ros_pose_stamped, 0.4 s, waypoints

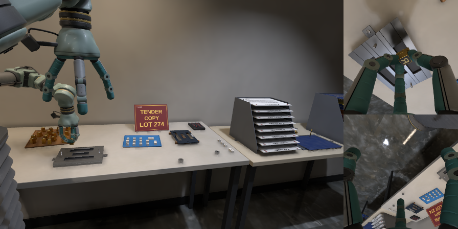R 421 -166 411, 0 0 -100, 0 100 0, 142, tips 0 -82 147, 71 41 147, -71 41 147. L 369 371 83, 2 9 -100, 22 97 9, 10, tips 0 23 149, 6 -6 145, -6 -6 145. Base. Camera 415 -653 519, 42 86 -29, 90 -43 6
right_pose: {position: {x: 0.4211, y: -0.1659, z: 0.4106}, orientation: {x: 0.000, y: -1.000, z: 0.000, w: 0.001}}
right_gripper: {position: 0.1421}
right_thumb: {thumb_x: 0.0000, thumb_y: -0.0818, thumb_z: 0.1467}
right_index: {index_x: 0.0707, index_y: 0.0408, index_z: 0.1467}
right_middle: {middle_x: -0.0707, middle_y: 0.0408, middle_z: 0.1467}
left_pose: {position: {x: 0.3685, y: 0.3715, z: 0.0826}, orientation: {x: 0.113, y: 0.992, z: 0.047, w: 0.006}}
left_gripper: {position: 0.0105}
left_thumb: {thumb_x: 0.0000, thumb_y: 0.0227, thumb_z: 0.1486}
left_index: {index_x: 0.0060, index_y: -0.0060, index_z: 0.1454}
left_middle: {middle_x: -0.0060, middle_y: -0.0060, middle_z: 0.1454}
base: {forward: 0.0000, left: 0.0000, turn_left: 0.000}

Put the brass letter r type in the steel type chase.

right_pose: {position: {x: 0.4203, y: -0.1657, z: 0.4111}, orientation: {x: 0.000, y: -1.000, z: 0.000, w: 0.001}}
left_pose: {position: {x: 0.3682, y: 0.3620, z: 0.0792}, orientation: {x: 0.085, y: 0.995, z: 0.046, w: 0.004}}
left_gripper: {position: 0.0000}
left_thumb: {thumb_x: 0.0000, thumb_y: -0.0048, thumb_z: 0.1346}
left_index: {index_x: -0.0055, index_y: 0.0106, index_z: 0.1344}
left_middle: {middle_x: 0.0055, middle_y: 0.0106, middle_z: 0.1344}
